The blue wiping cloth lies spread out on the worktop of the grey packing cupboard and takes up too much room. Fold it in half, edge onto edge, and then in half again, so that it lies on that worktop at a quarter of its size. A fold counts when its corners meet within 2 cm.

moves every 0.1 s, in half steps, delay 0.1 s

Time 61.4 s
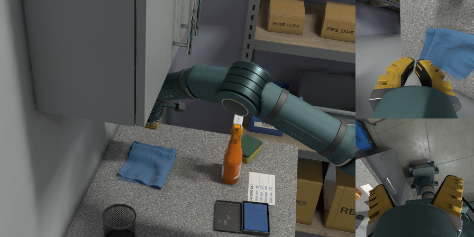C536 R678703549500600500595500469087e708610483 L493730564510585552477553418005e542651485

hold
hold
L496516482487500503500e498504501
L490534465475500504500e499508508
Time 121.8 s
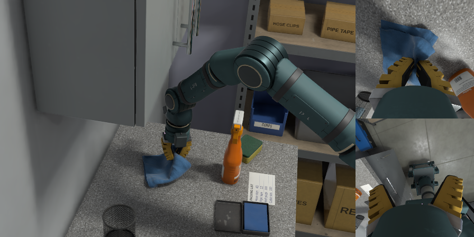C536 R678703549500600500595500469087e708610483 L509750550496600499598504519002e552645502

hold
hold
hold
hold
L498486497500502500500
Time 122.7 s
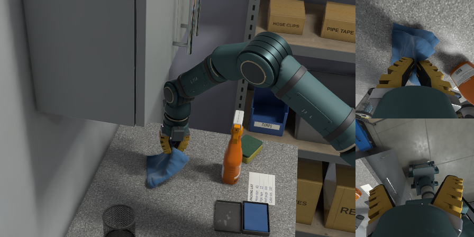C536 R678703549500600500595500469087e708610483 L508743549495600500599505511002e553641500

L498462484499536508500
L501464479501536507500
L504468476501534507500
L504476479499526506500
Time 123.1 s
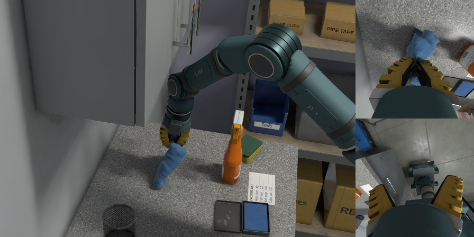C536 R678703549500600500595500469087e708610483 L508736545489599502598511485002e556634495

L503484485500516503500
L501492492500508503500
L499496496
L502498499
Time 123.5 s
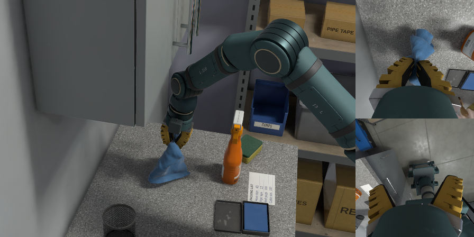C536 R678703549500600500595500469087e708610483 L508733542486599503596514474002e558630492

hold
L500500500
hold
hold
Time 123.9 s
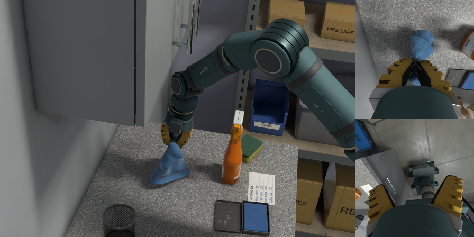C536 R678703549500600500595500469087e708610483 L508732542486599503596514475002e558630492

hold
hold
hold
hold
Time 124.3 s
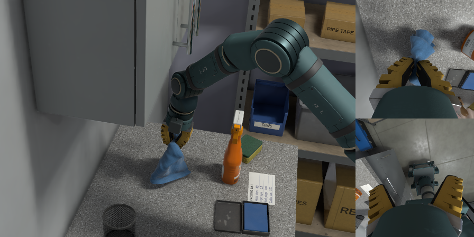C536 R678703549500600500595500469087e708610483 L508732542486599503596514475002e558630492

hold
hold
hold
hold
hold
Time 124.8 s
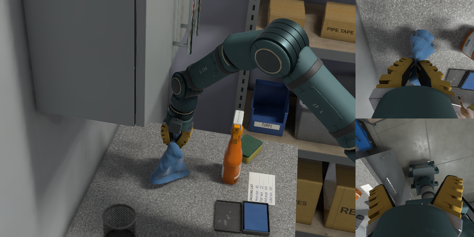C536 R678703549500600500595500469087e708610483 L508732542486599503596514475002e558630492

hold
L510500497
L518500494
L527500492
L528500490
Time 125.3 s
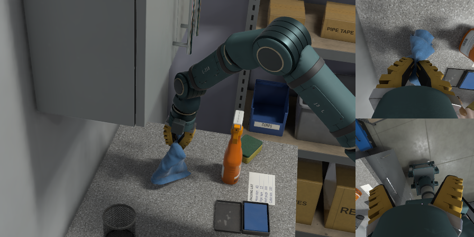C536 R678703549500600500595500469087e708610483 L510732541486599503596514475002e559629492

L527500492
L522498493
L519500495
L513500497
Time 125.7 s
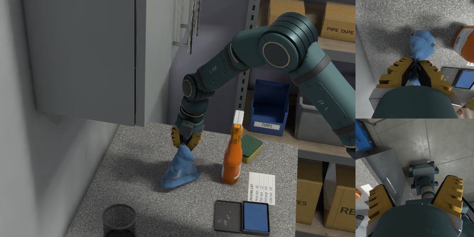C536 R678703549500600500595500469087e708610483 L516732539486599503596514475002e561626491

L500506500500500497500
L485512504499500493500
L472522507498500491500
L466526509497502490500
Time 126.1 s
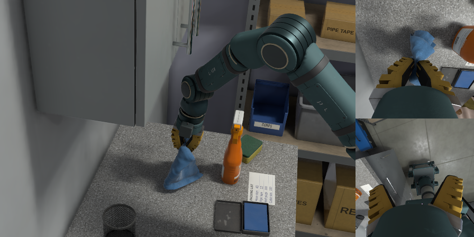C536 R678703549500600500595500469087e708610483 L515734540489599503596511475002e561627491

L459528509496500488500
L452528513497500487500
L448532515497500487500
L447534514496500485500e455576508
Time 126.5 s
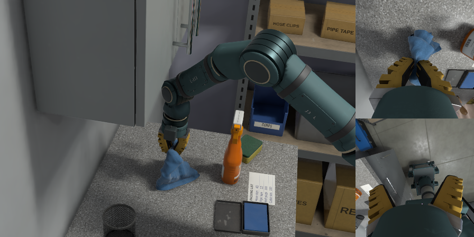C536 R678703549500600500595500469087e708610483 L506740542498600501597502474002e553637493

L450536514496500485500
L449538513496500485500
L454540513496500485500
L457544514496500485500
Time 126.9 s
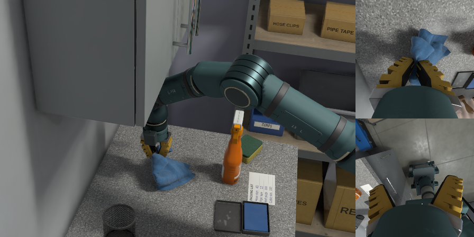C536 R678703549500600500595500469087e708610483 L495747545509600497596491474002e545653496

L463542511497500487500
L469536509497500490500
L477526506499500493500
L482522504499500496500
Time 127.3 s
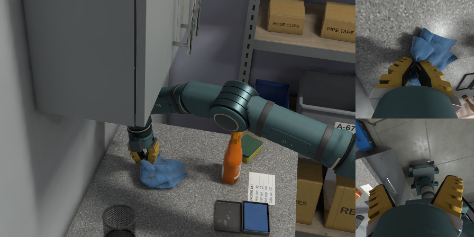C536 R678703549500600500595500469087e708610483 L488755547518598495595481475002e541673500

L491512502500500497500
L496506501
L498500501500500500500
hold
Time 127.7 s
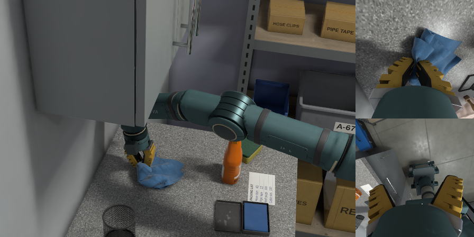C536 R678703549500600500595500469087e708610483 L486758547520598495595479475002e540681502

hold
hold
L500500500500500500528
hold
hold
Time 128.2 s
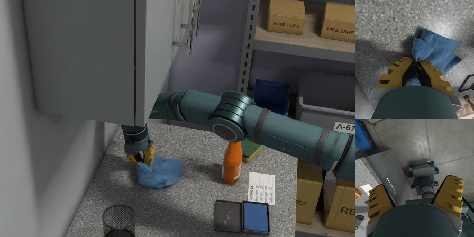C536 R678703549500600500595500469087e708610483 L486758547520598495595479475003e541681503

hold
hold
hold
L494498502501500504500
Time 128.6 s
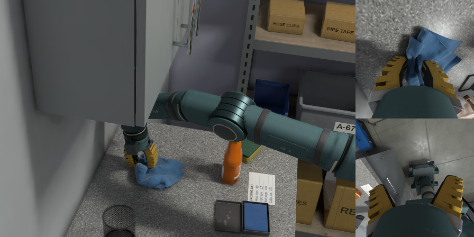C536 R678703549500600500595500469087e708610483 L486758547520598495595479475030e541682503

L484494505502500509500
L479482506504500515500
L481470505506500521500
L488452501506500523530
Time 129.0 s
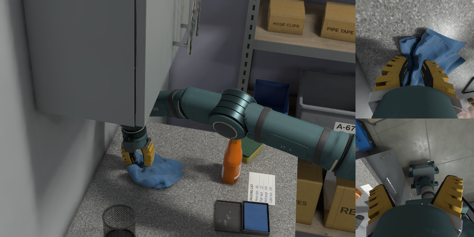C536 R678703549500600500595500469087e708610483 L483756548513599497596487475030e541680503

L499440498506500521500
L512440493503500513500
L528450483
L538460477
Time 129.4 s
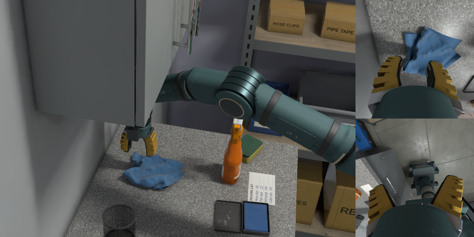C536 R678703549500600500595500469087e708610483 L484744548500600500597500474060e542662499

L538470477500500500500
L532476482
L524482486
L515488490
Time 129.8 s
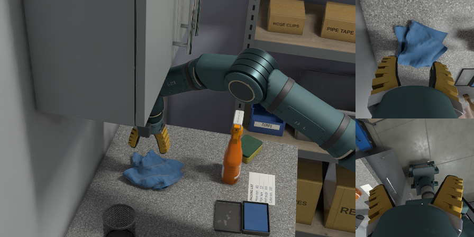C536 R678703549500600500595500469087e708610483 L491738543500600500597500474062e546649495

hold
L502498499
hold
hold
L505506491
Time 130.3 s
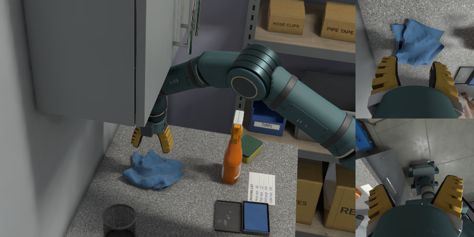C536 R678703549500600500595500469087e708610483 L493737542500600500597500474062e547646493

L511514479
L515520468
L516524462
L516524462
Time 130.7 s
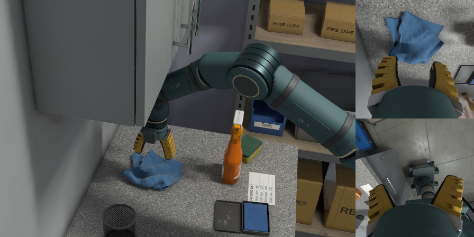C536 R678703549500600500595500469087e708610483 L495740538500600500597500474062e548644492

L516522465
L512516473
L509512480
L507508489
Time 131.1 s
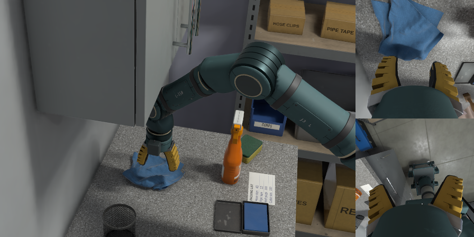C536 R678703549500600500595500469087e708610483 L498744531500600500597500474062e548642489

L502504496
hold
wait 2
L497502515500506500465
L492504535500512500500
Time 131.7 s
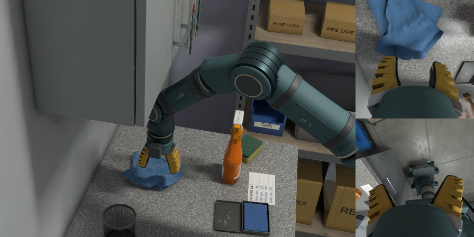C536 R678703549500600500595500469087e708610483 L499745530500600500597500474062e548642488

L488504553500518500500e488532517
L486506560500520500500
L482506565500522500500
L485506571500524500500
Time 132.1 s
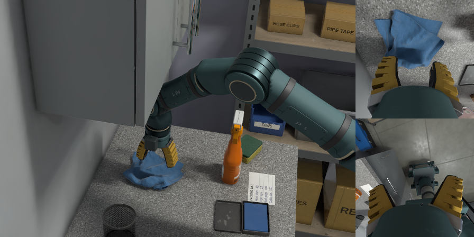C536 R678703549500600500595500469087e708610483 L496746539500600500593500464062e546648492

L484508574501524502500
L485514571501522502500
L487528551
L492540529500504500500
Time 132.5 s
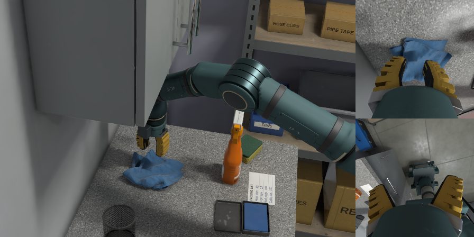C536 R678703549500600500595500469087e708610483 L493748554500600500586500448030e544659500

L497546512
L501540504
L502532499
L502522499
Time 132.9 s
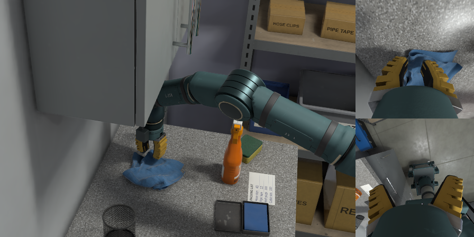C536 R678703549500600500595500469087e708610483 L492756558500600500585499447029e544668504

L502512499
hold
hold
hold
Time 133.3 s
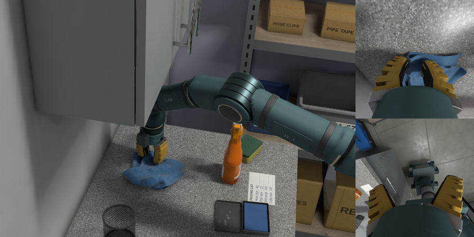C536 R678703549500600500595500469087e708610483 L492759558500600500585500447029e543670504

L500500500500500500483
hold
hold
hold
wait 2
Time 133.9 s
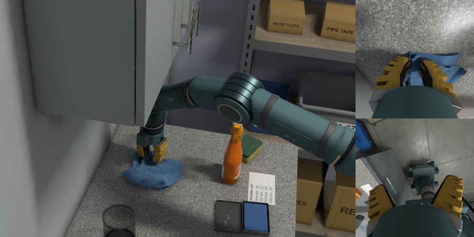C536 R678703549500600500595500469087e708610483 L492759558500600500585500447015e543670504

L500500500500500500485
hold
hold
hold
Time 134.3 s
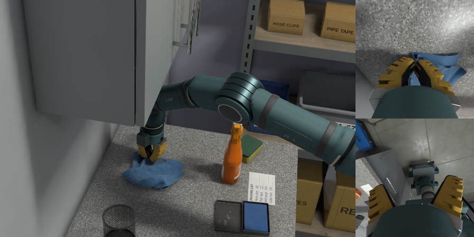C536 R678703549500600500595500469087e708610483 L492759558500600500585500447000e543670504

hold
hold
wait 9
L496494501501496502500
L488488501502490503500
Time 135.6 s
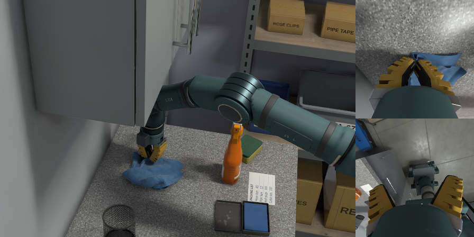C536 R678703549500600500595500469087e708610483 L492759558500600500585500447000e543670504

L481484502502486506500
L477484503502484506500
L474488503503484508500
L470494501503484508500
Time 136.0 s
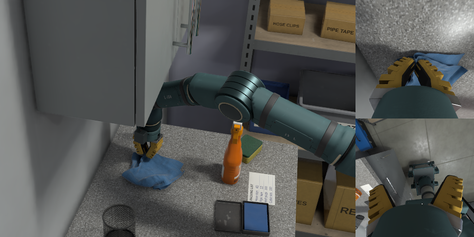C536 R678703549500600500595500469087e708610483 L488756559496600502590504456000e544669505

L469498499503482508500
L470500498502484506500
L476502499504488505500
L483502498502492503500
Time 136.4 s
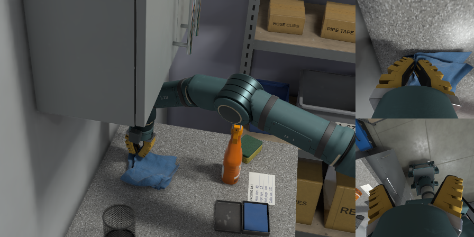C536 R678703549500600500595500469087e708610483 L482755558491600503594509467000e543671505

L490502497
L496500498
hold
hold
hold
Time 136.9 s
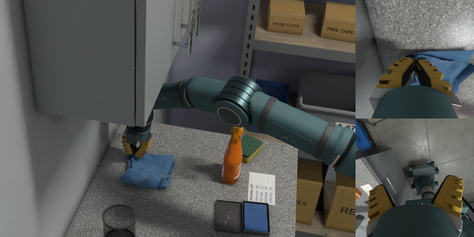C536 R678703549500600500595500469087e708610483 L480756558490599503595510469000e543673505

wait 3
L496498495500502503500
L491496492501502504500
L487494487502504506500
L487496487502504506500
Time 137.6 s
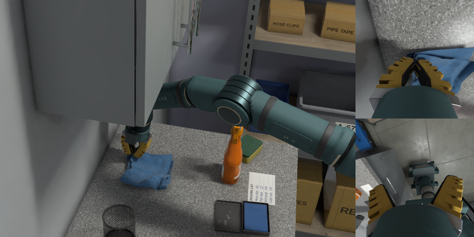C536 R678703549500600500595500469087e708610483 L479755557488599504594512468000e543672505

L486496488501504507500
L486496488501504507500
L486498488501504507500
L486500488502504506500
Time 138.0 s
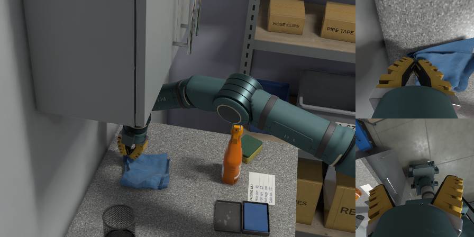C536 R678703549500600500595500469087e708610483 L476754554484599505592517465000e542669503

L487500490501504504500
L489500493501502504500
L492500496
hold
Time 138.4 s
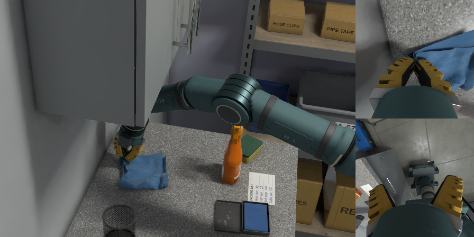C536 R678703549500600500595500469087e708610483 L474754553480598506591521464000e542669501

hold
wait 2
L496502498500488497500
L492504496501474494500
L489508496502466493500
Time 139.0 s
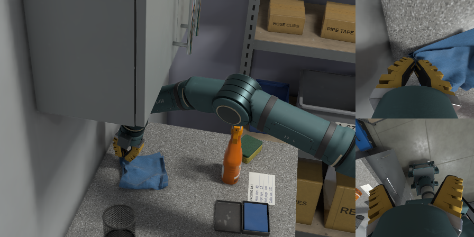C536 R678703549500600500595500469087e708610483 L473754552481598506592520466000e542669501

L491510495502464493500
L493510495502464493500
L495510497502466493500
L496514498502476496500
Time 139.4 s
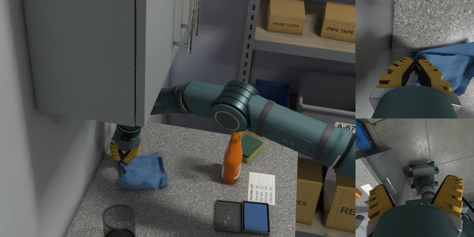C536 R678703549500600500595500469087e708610483 L472756551484599503598516491000e542675503

L496518495500486497500
L498516497500494500500
L498514497500498500516
hold
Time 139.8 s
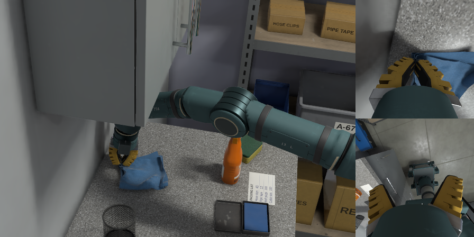C536 R678703549500600500595500469087e708610483 L471759550486599502599514503000e541680504

L500504500
hold
hold
hold
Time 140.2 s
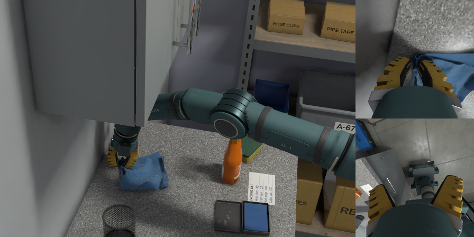C536 R678703549500600500595500469087e708610483 L471760550486599502599514503018e541681504

L500498500
L500490500
L500480500
L500468500
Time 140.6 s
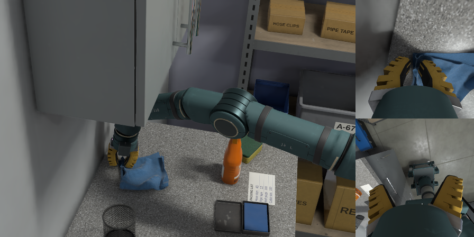C536 R678703549500600500595500469087e708610483 L471760550486599502599514503018e541680504

L502460499500502500540
L508454501499510498540
L518452504499522496540
L529456508498530494540
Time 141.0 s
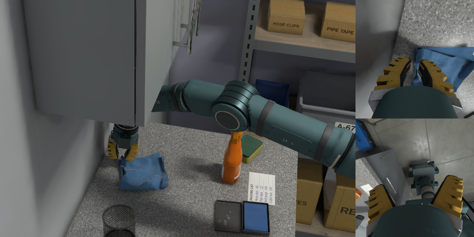C536 R678703549500600500595500469087e708610483 L471752550487599502599513500018e542673503

L536464507497532492526
L537470509496528495500
L533474507496526495500e503468488
L528480506499520496500e501476489
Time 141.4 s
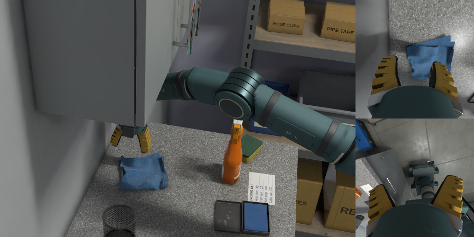C536 R678703549500600500595500469087e708610483 L478744552491600503597509479062e543664501

L520486502499512496500
L512492503499506498500
hold
hold
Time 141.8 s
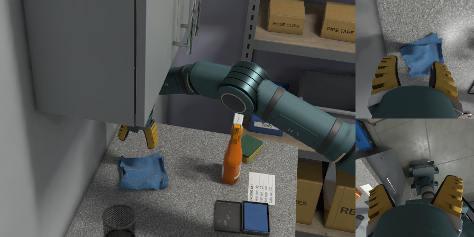C536 R678703549500600500595500469087e708610483 L483741553493600502595507469062e544659500

hold
L510502510506486501460
L522502521514470502460
L528502526517464502460
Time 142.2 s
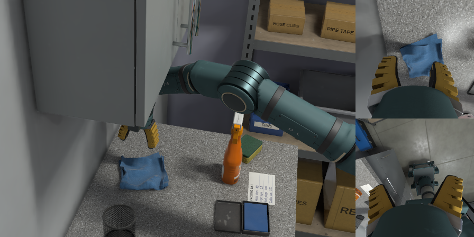C536 R678703549500600500595500469087e708610483 L483741553493600503596508472062e544659500

L527502525515464503500
L527504527515464503467
L527504527517464502500
L530504528517464502500
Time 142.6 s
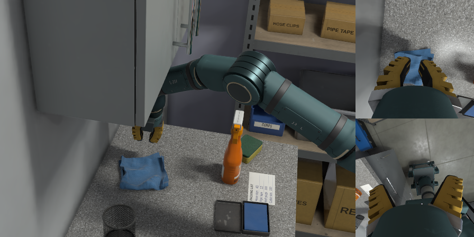C536 R678703549500600500595500469087e708610483 L489741559489599512599511499016e547653500

L528502526517462502500
L527502527515464503500
L527504527515464503500
L527508527515464503500
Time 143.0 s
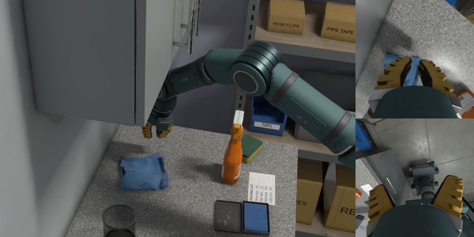C536 R678703549500600500595500469087e708610483 L495742565483596520596512527016e551648503

L527510525516464500500
L525514526517464502500
L523520523517464502500
L522526521515464503500
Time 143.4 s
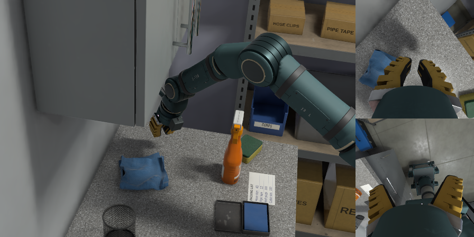C536 R678703549500600500595500469087e708610483 L500744570475593526585508551016e556645508

L518530516515464503500
L514534512515464503500
L511538507514466502500
L507538505510478503500
